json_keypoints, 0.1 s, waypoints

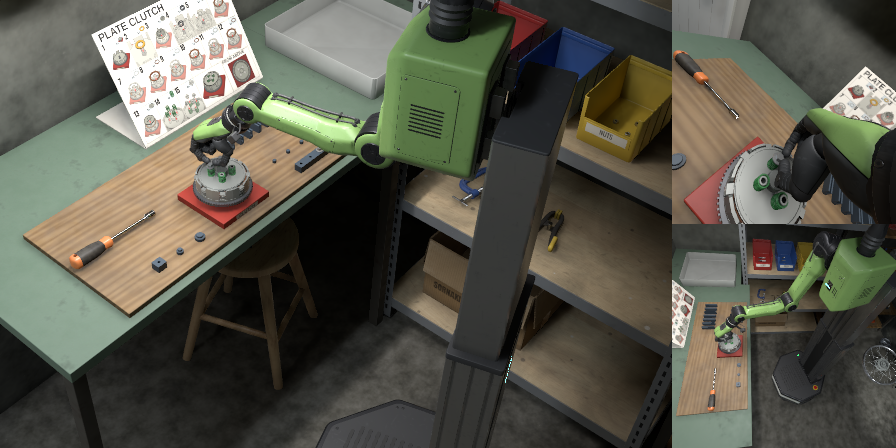R 585 -176 963, 0 0 -100, 100 -6 0, 0, tips 16 35 106, 19 55 108, 7 45 70, -10 42 62. Base. Camera -224 1238 2317, 24 -68 -69, -93 -37 4
{"arm": {"points": [585.4, -175.9, 1083.0, 574.9, -175.0, 963.0, 594.8, -176.1, 962.9], "thumb": [16.5, 34.8, 106.1], "index": [18.9, 54.5, 107.5], "middle": [6.6, 44.6, 69.9], "ring": [-10.0, 41.5, 61.7]}, "base": [0.0, 0.0, 0.000]}

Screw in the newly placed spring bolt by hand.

{"arm": {"points": [586.3, -173.9, 1084.1, 572.8, -173.3, 964.3, 596.5, -174.5, 963.9], "thumb": [12.6, 32.3, 106.1], "index": [23.5, 57.9, 107.6], "middle": [6.6, 44.6, 69.1], "ring": [-10.0, 41.5, 60.9]}, "base": [0.0, 0.0, 0.001]}
